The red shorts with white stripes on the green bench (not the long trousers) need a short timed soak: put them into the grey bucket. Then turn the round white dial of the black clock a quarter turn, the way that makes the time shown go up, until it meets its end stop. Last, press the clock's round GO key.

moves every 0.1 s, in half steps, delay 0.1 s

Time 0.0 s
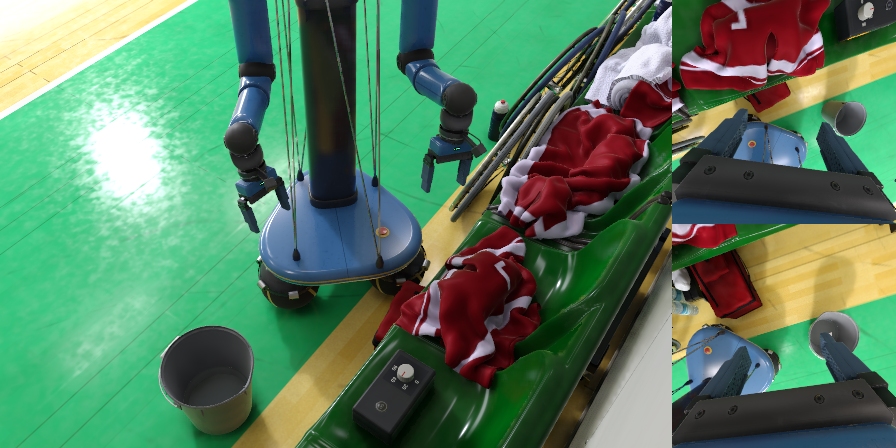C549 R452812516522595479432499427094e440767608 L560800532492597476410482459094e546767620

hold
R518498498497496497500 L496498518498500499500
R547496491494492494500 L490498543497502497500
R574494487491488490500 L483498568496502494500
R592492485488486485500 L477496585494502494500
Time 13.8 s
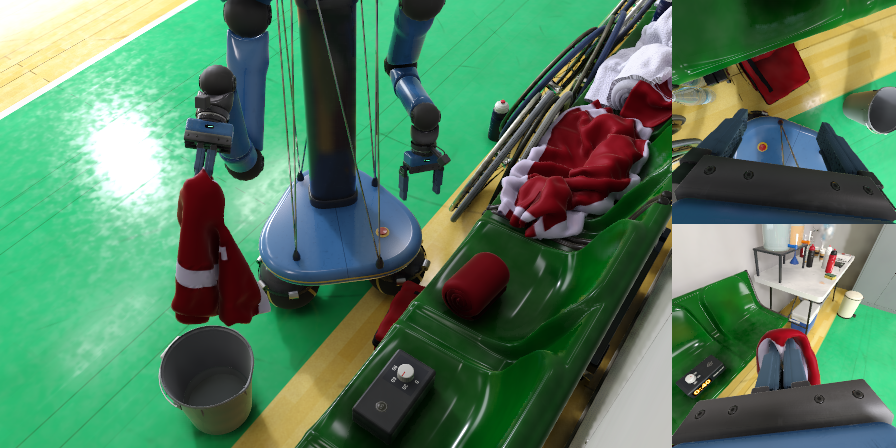C549 R426742477492540409402479500008e434795551 L551842565498595469408486464094e540799662

hold
hold
R469508504500508500500
R436522508500516500500
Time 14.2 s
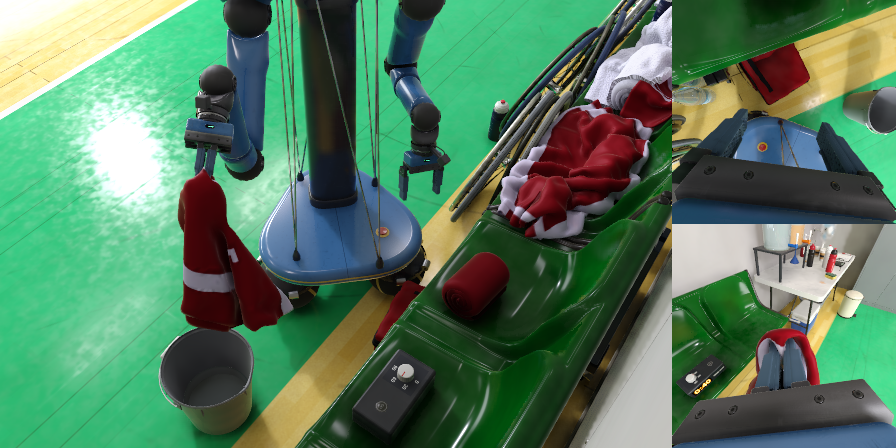C549 R427742477492540409402479500008e434795551 L551842565498595469408486464094e540799662

R417540514500520500500
R411556520500522500500
R421570526502520501500
R437582531504516499500
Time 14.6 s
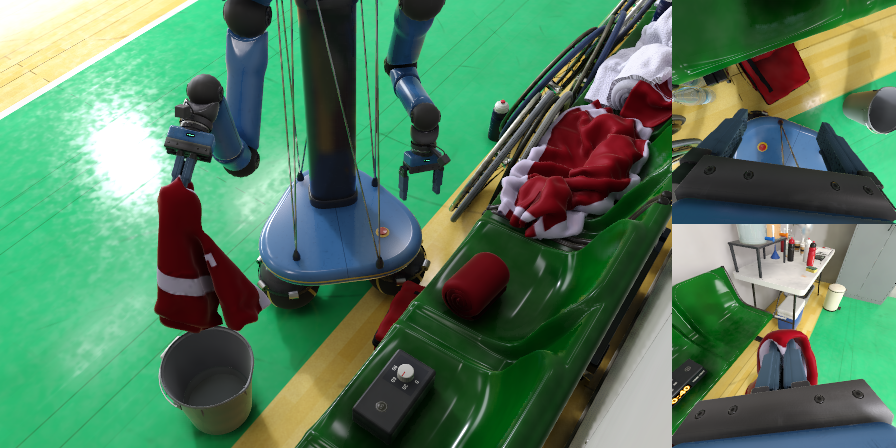C549 R410751479479541411403480513008e429800560 L551842565498595469408486464094e540799662

R456592531507514498500
R471600530507510498500
R484606522507506498500
R491606514505504497500
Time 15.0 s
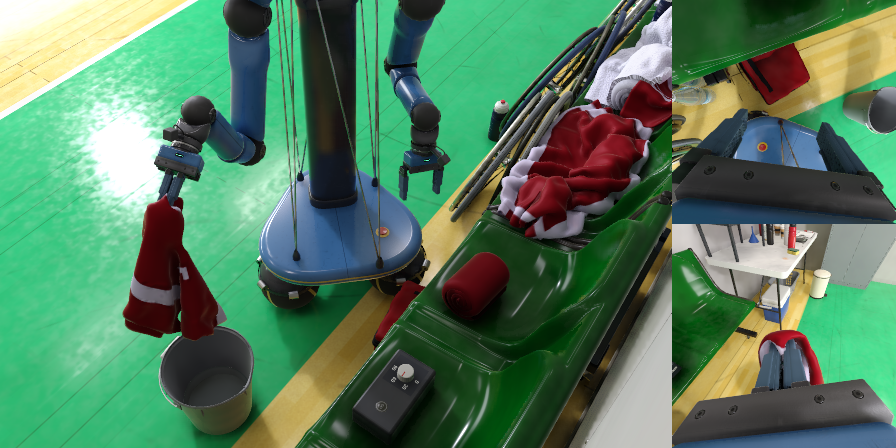C549 R399771485471546416404480522008e432808580 L551842565498595469408486464094e540799662

R497608508504502499500
R501608504504500499500
R501608503505500497500
R502608501507500498500
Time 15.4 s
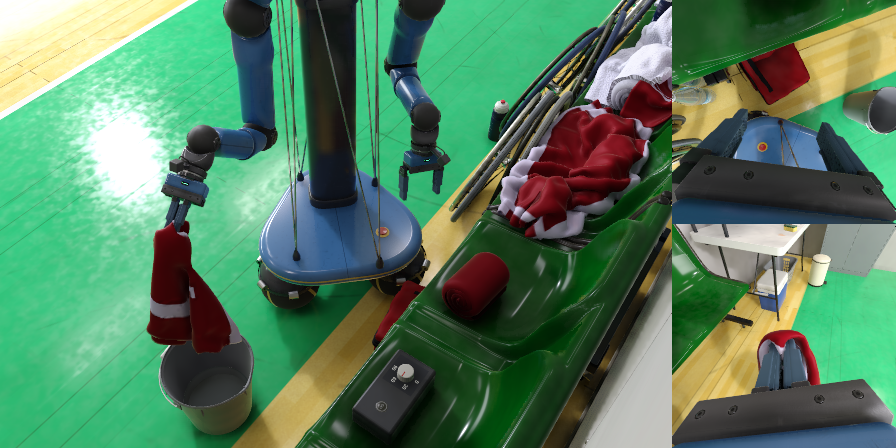C549 R398795487471550418405480522008e439811597 L551842565498595469408486464094e540799662

R502608501507500498500
R501608503505500497500
R501608503505500497500
R501608503505500497500
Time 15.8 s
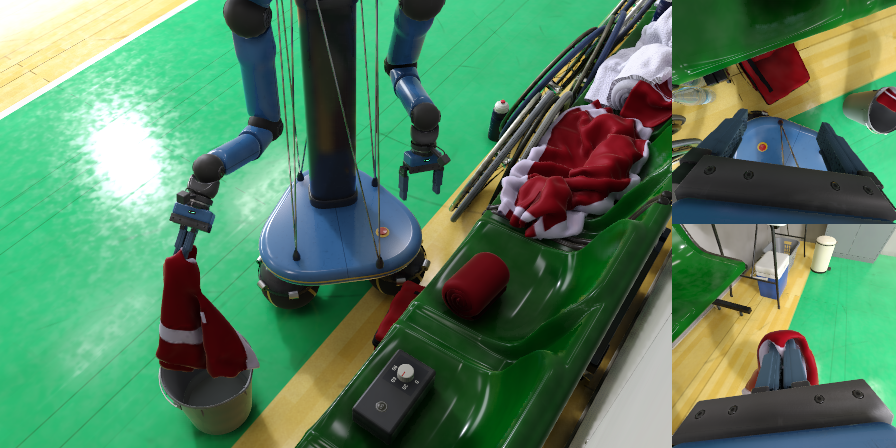C549 R398823488472555421404481521008e442811607 L551842565498595469408486464094e540799662

R501608503505500497500
R501608503505500497500
R501606503507500498500
R502600501
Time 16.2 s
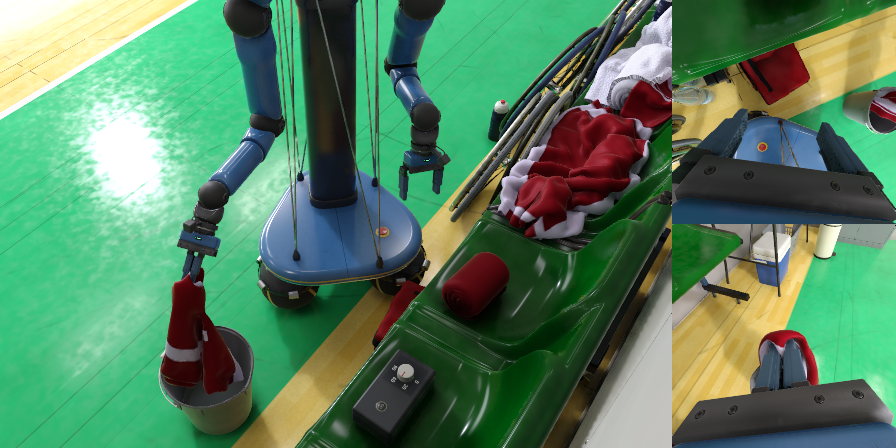C549 R398848488473559424404482520008e442811607 L551842565498595469408486464094e540799662

R502584501504502499500
R501564503
R501534503503500499500
hold
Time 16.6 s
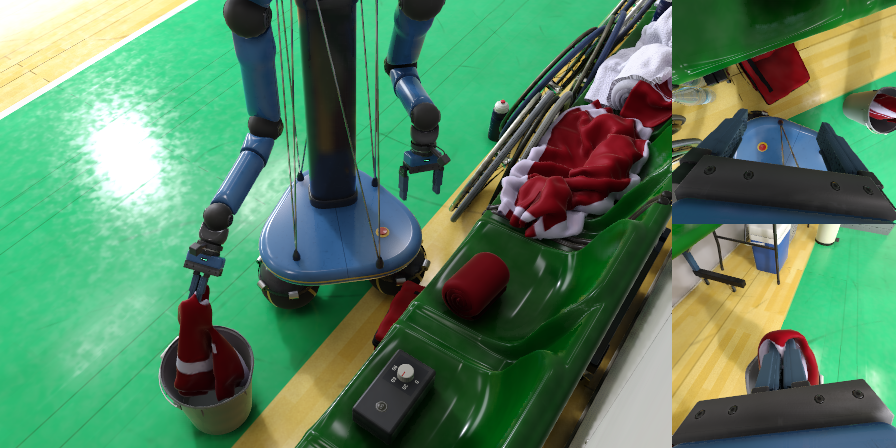C549 R398864488473561426404481520008e441811605 L551842565498595469408486464094e540799662

hold
hold
hold
hold
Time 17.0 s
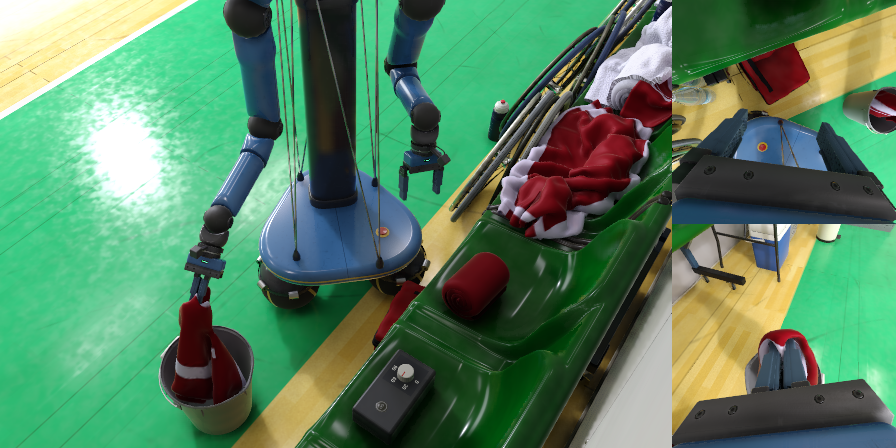C549 R398865488473562426404482520008e441811605 L551842565498595469408486464094e540799662

R500498500
hold
hold
L500500500
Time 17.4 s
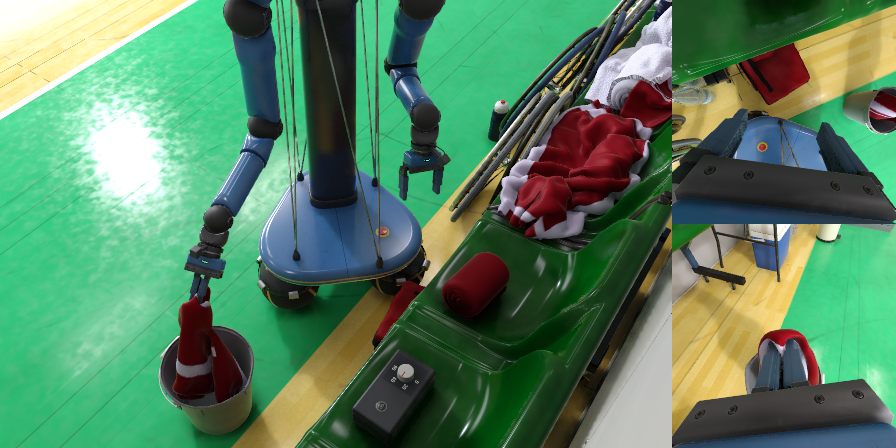C549 R398865488473562426404482520008e441811605 L551842565498595469408486464094e540799662

R500502500 L500504500
R500510500e500512500 L500512500e500512500
R500520500e500524500 L500520500e500524500
R500526500e501532503 L500526500e498532499
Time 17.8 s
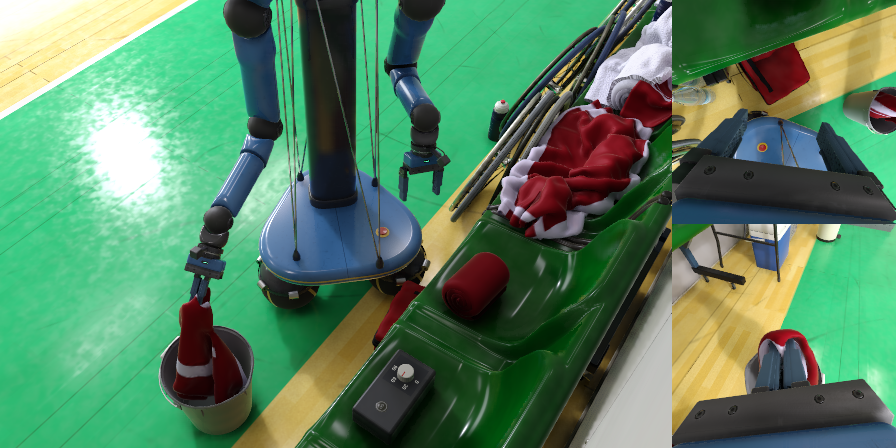C549 R398867488473562426404482520008e441812604 L551843565498595468408486464094e540800662

R500532500e499536502 L500534500e498536499
R499542502e500540500 L500542500e499538502
R500548500e501540498 L500550500e499538502
R500544500e501540498 L499548502e499538502
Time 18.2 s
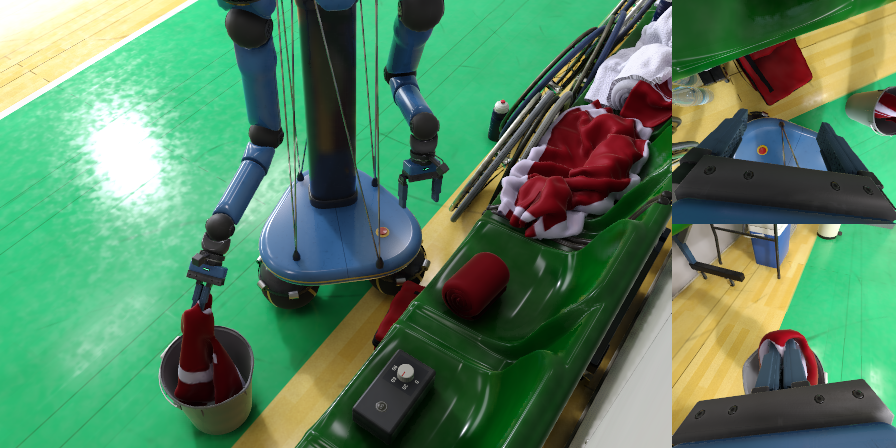C549 R398876488473562426404482520008e441822604 L551853565498595468408486464094e540810662

R500538500e500540500 L499540502e499540502
R500540500e500540500 L500540500e498540499
R500536500e499540502 L500538500e498540499
R500536500e501540503 L500538500e498540499
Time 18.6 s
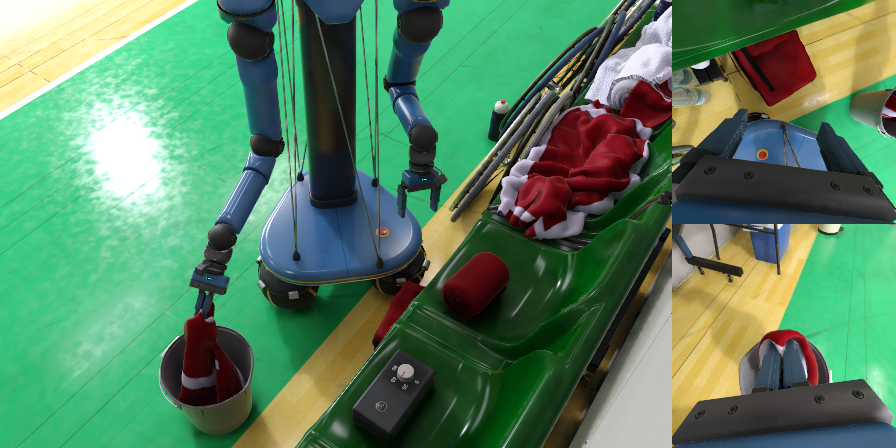C549 R398886488473562426404482520008e441831604 L550863565498595469408486464094e540819662

R501538503e501540503 L500540500e498540499
R501538503e501540503 L500538500e498540499
R500538500e500540500 L500538500e498540499
R500538500e500540500 L500540500e500540500
